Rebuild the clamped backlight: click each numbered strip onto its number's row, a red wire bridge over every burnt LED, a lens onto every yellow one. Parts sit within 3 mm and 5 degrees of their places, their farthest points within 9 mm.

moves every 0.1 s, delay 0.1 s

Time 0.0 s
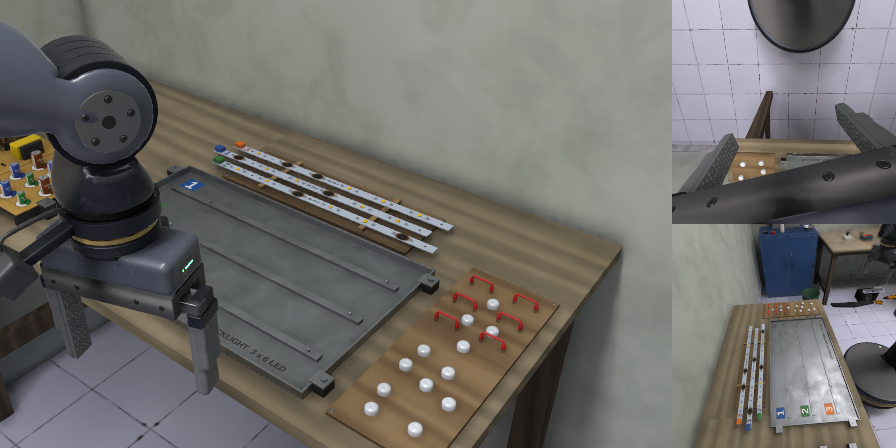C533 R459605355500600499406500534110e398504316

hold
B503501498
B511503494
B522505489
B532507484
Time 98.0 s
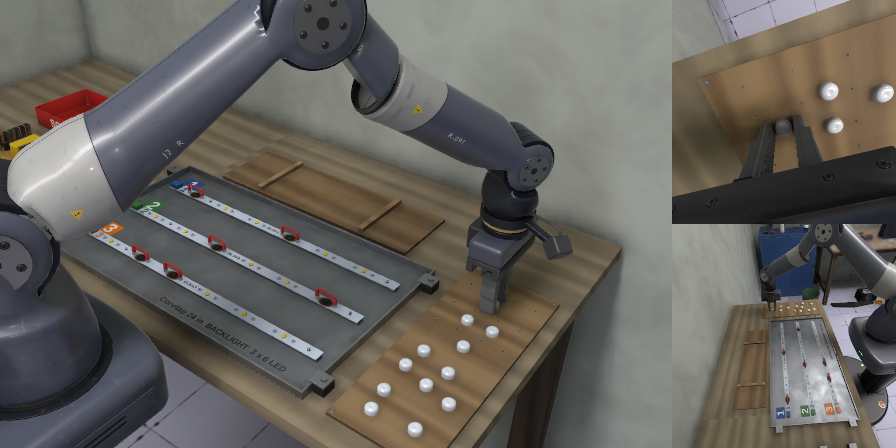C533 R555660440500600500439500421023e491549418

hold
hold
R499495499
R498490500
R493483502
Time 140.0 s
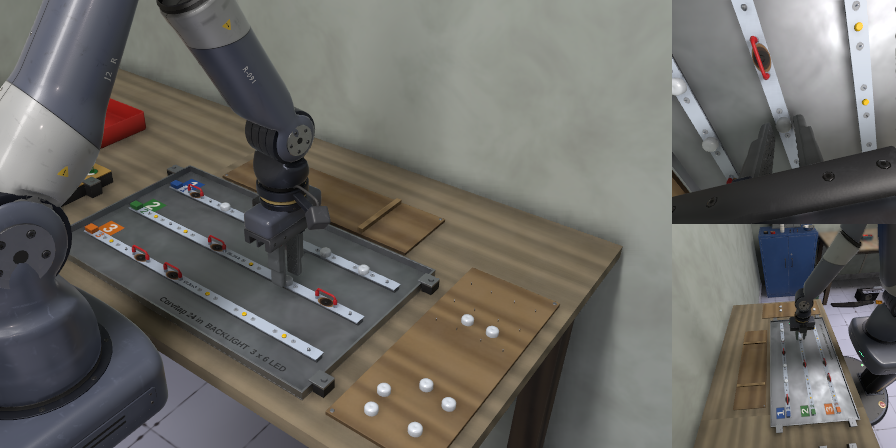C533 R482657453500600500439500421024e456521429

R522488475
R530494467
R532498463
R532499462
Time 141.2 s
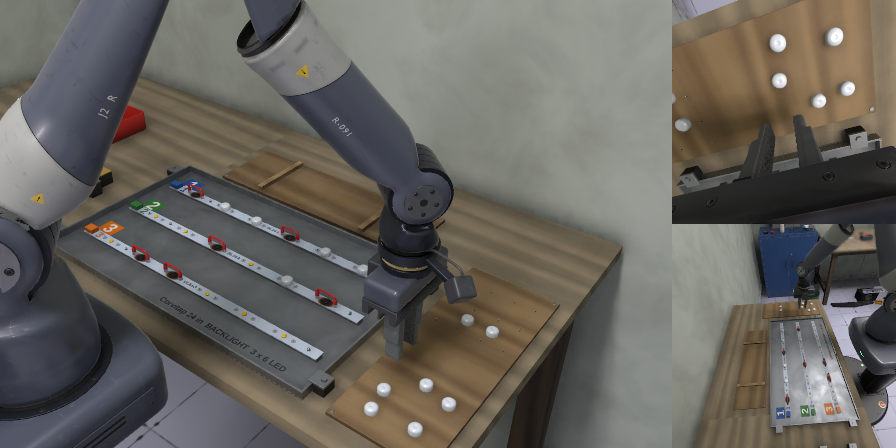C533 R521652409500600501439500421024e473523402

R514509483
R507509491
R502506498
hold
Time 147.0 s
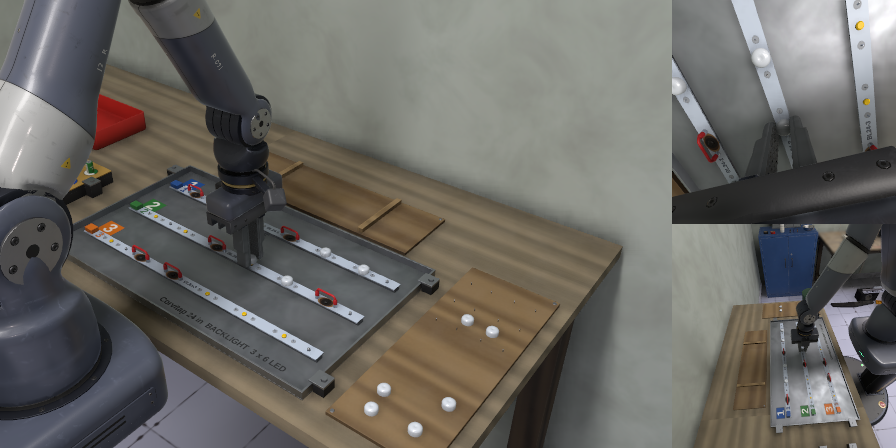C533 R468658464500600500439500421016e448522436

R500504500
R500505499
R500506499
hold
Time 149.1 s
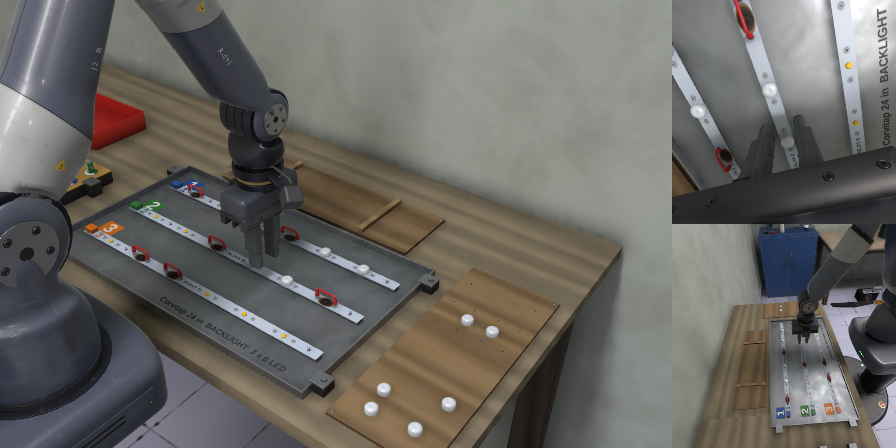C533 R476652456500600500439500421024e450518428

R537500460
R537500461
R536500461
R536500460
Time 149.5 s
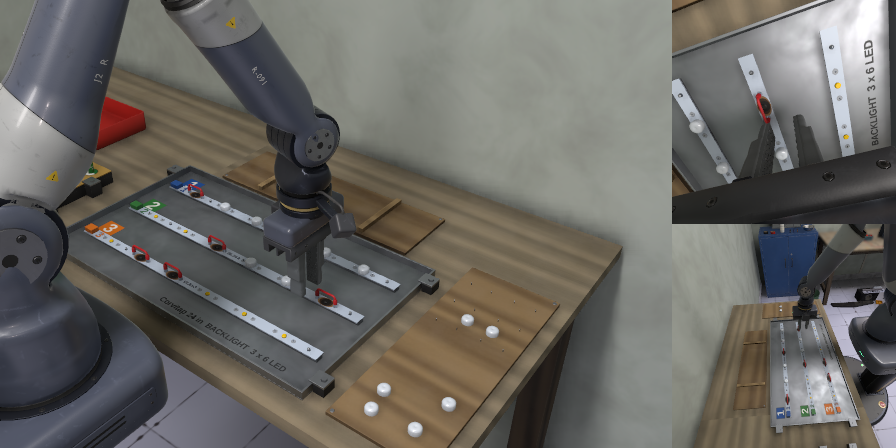C533 R492652439500600501439500421024e459518418

R537499460
R537500461
R536500462
R537500461
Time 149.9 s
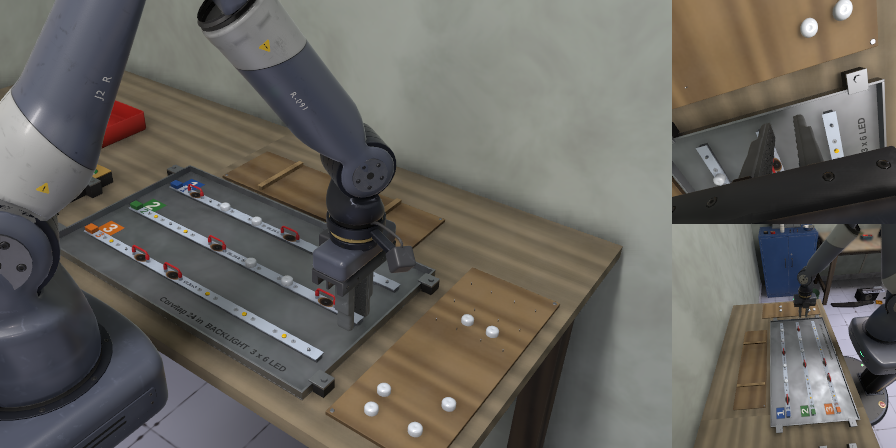C533 R505652424499600501439500421024e467520408

R536500461
R536500461
R533501464
R528504470
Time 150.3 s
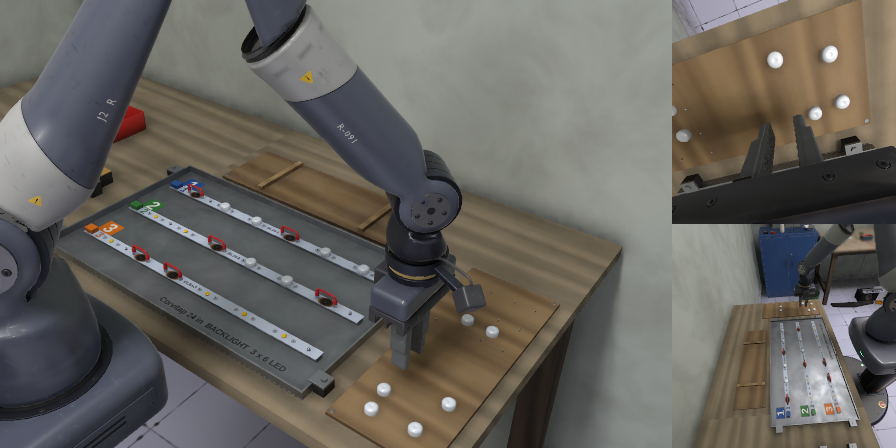C533 R523652405499600501439500421024e475524398

R520508478
R511510488
R504508495
R501504499
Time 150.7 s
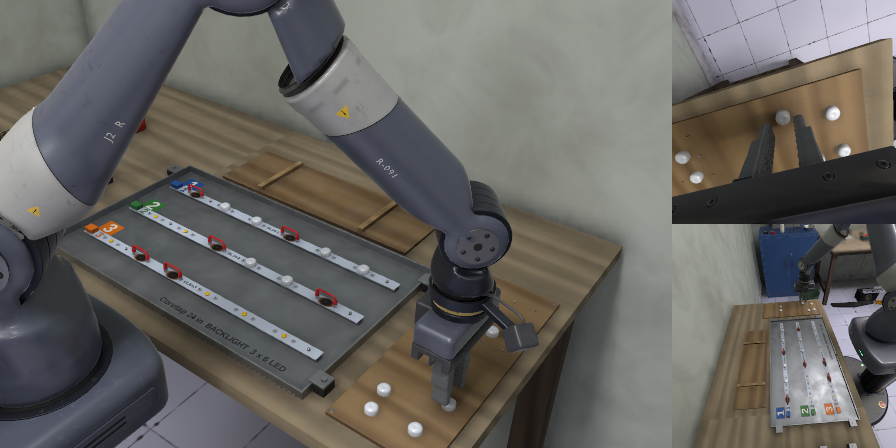C533 R532656395499600501439500421024e481529393

hold
hold
hold
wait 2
R499499501
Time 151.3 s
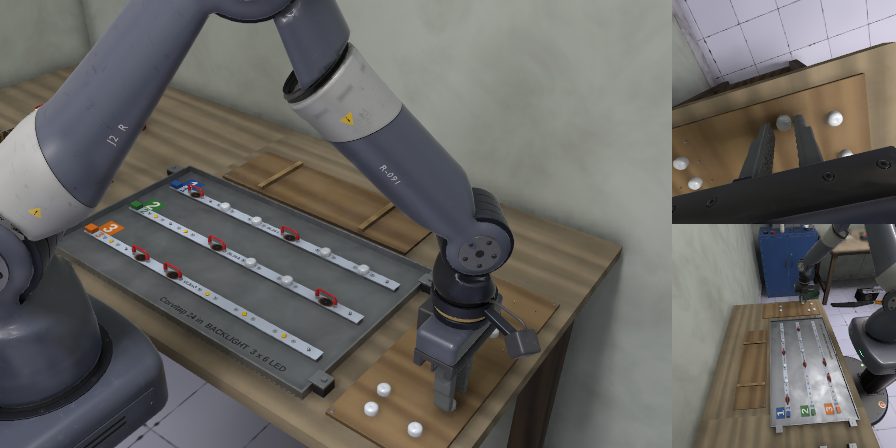C533 R533657394500600500439500421024e481530393

hold
hold
hold
R499503500
R499506500500500499500
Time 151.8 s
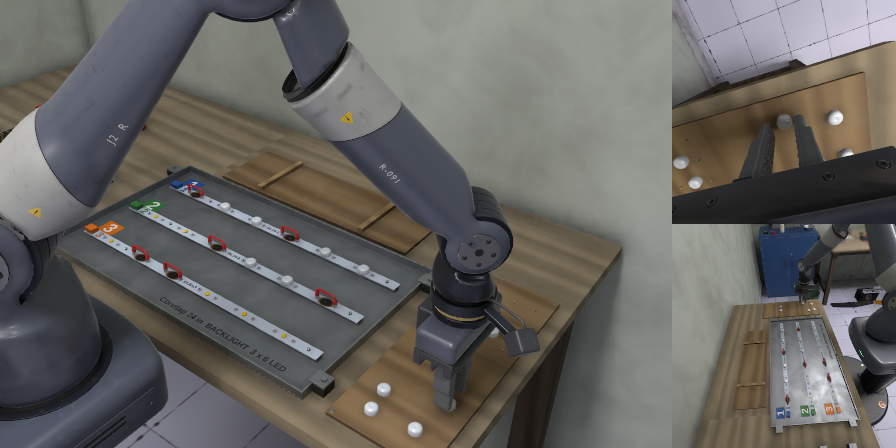C533 R533657395500600500439500421024e481530393

R499507500
R499506500
R499505500
R499503500
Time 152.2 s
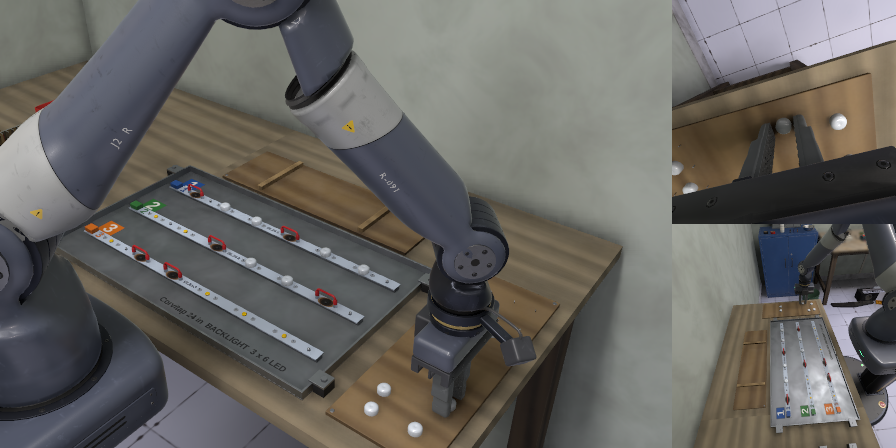C533 R532660395500600500439500421024e483531393

hold
hold
R500499500500500500476
hold
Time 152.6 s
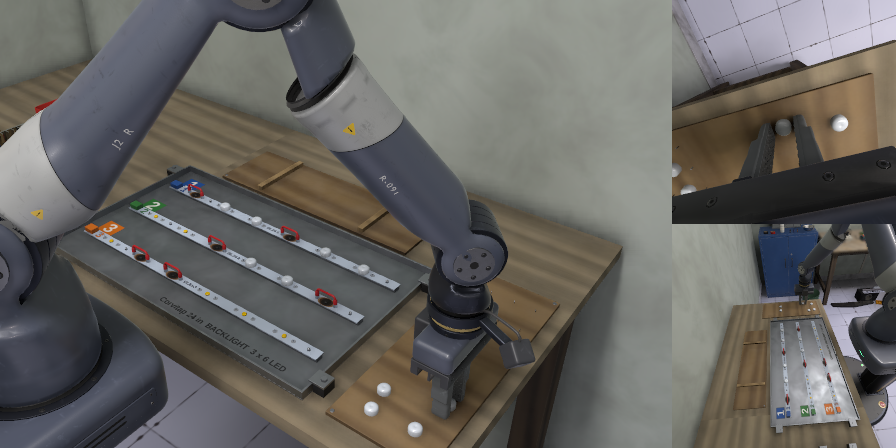C533 R532660395501600500439501421024e483532393

hold
R499500499
R499499499
R499495500
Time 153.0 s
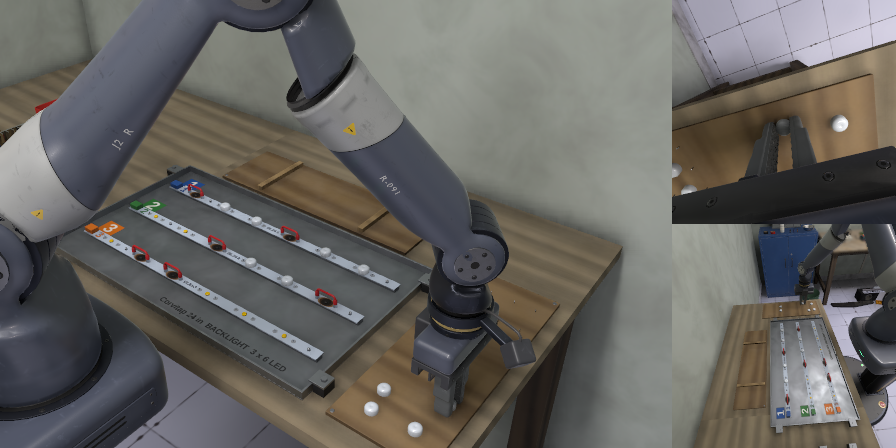C533 R533660395501600500439501421016e483532393

R498491501
R494484505
R488479512
R476483523
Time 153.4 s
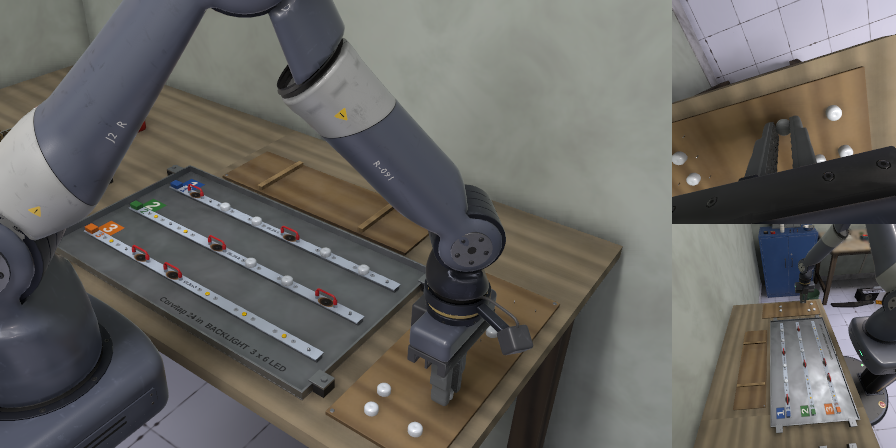C533 R531655396501600500439501421016e480529394

R466491532
R462497537
R460499538
R461500538
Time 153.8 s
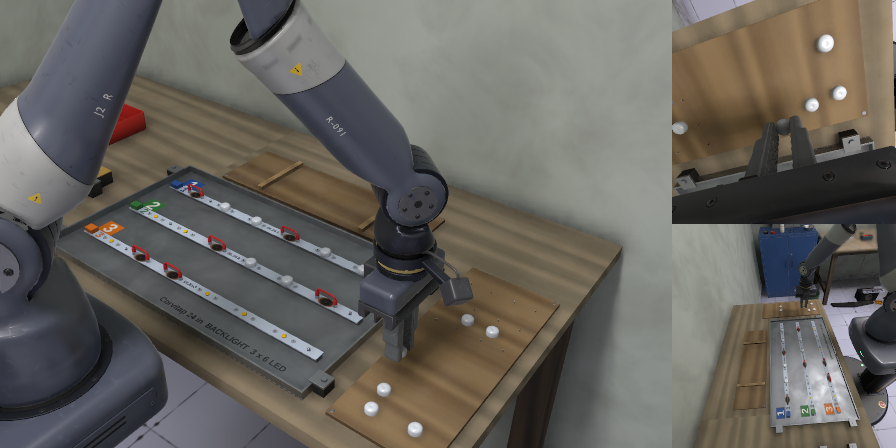C533 R517652411501600500439500421016e472522401

R461500538
R461500537
R461499537
R462499537501500501500
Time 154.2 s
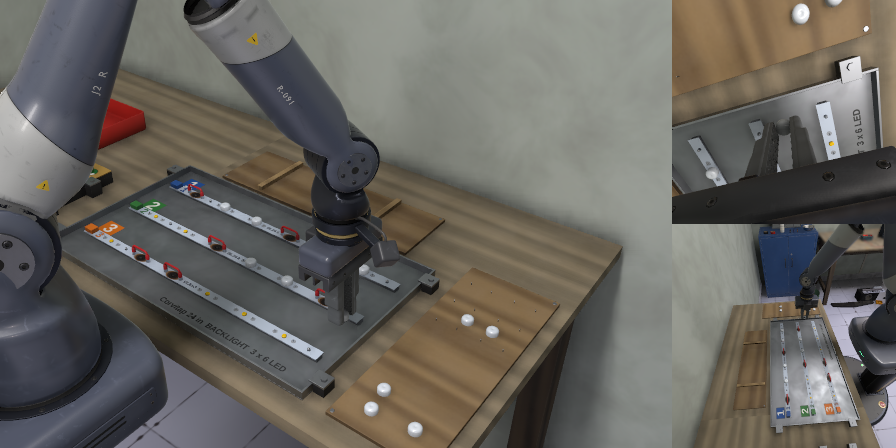C533 R500652427501600500439500421016e463518410

R461500538
R461500537
R461500537
R461500538
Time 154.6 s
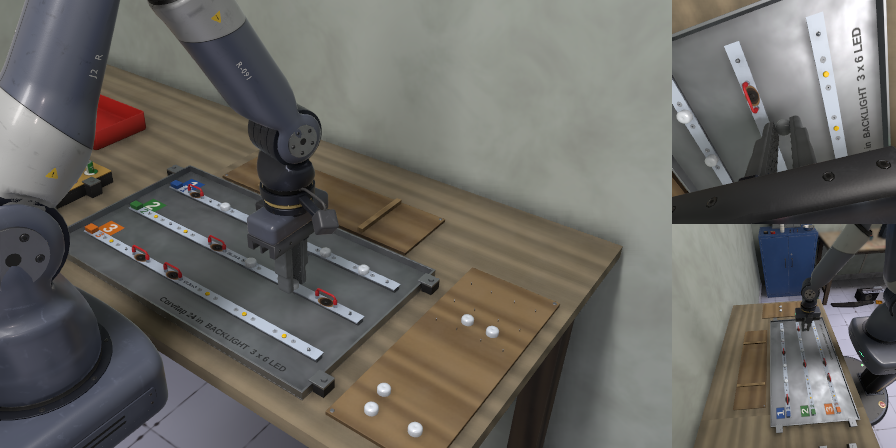C533 R483652444501600500439500421016e455517419

R461500538500500501500
R462499537
R462499538
R462500539
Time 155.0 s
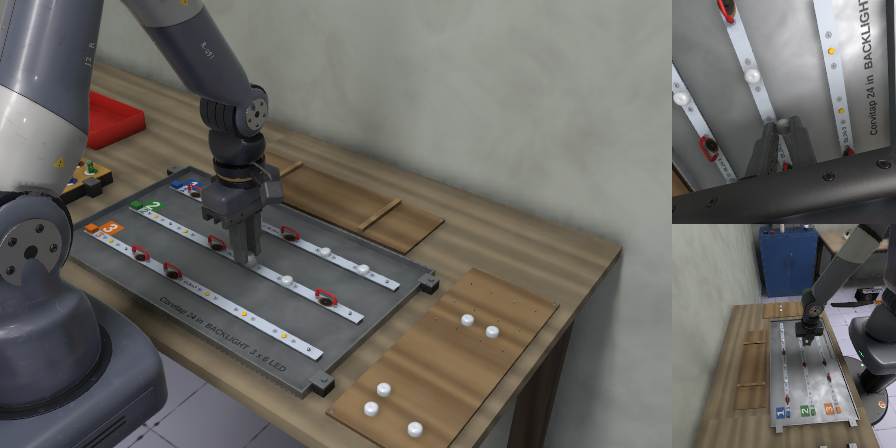C533 R466652460501600499439500421016e445517429

R462500538501500501500
R461500538
R463501536
R468505532
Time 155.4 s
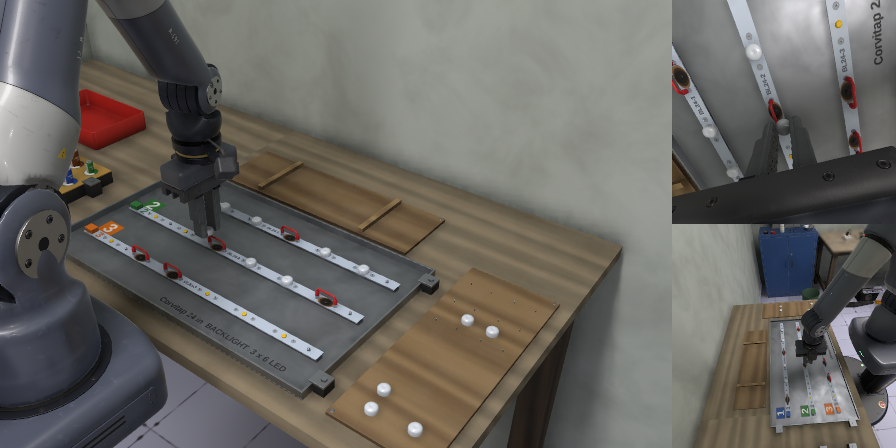C533 R451652475501600500439500421016e436518437

R475509525
R485511515
R494511506
R499507501
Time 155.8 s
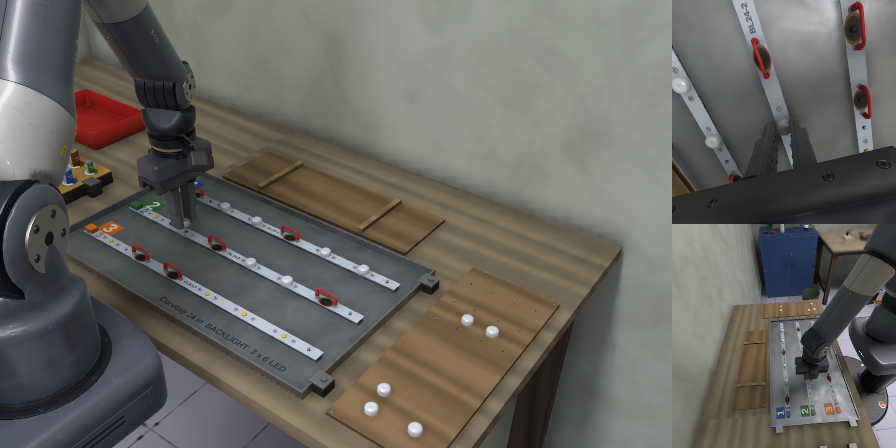C533 R440656487500600500439500421016e430523445

hold
hold
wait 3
R501499498
hold
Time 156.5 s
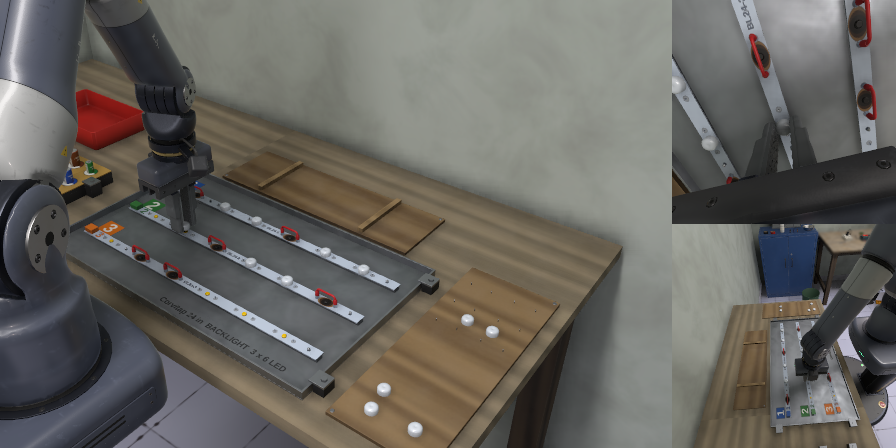C533 R440657487500600500439500421016e430524447

R501500499
hold
hold
R500501499
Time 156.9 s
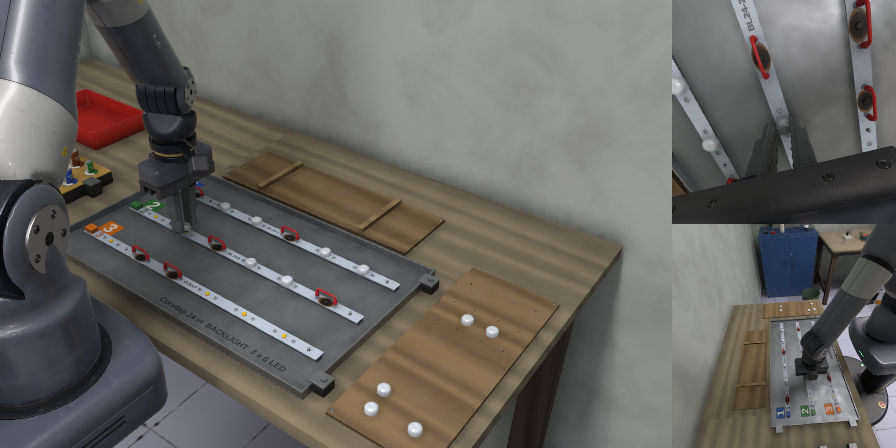C533 R440657487500600500439500421016e430524447

R500502500
R500503500
R500504499
R501505499
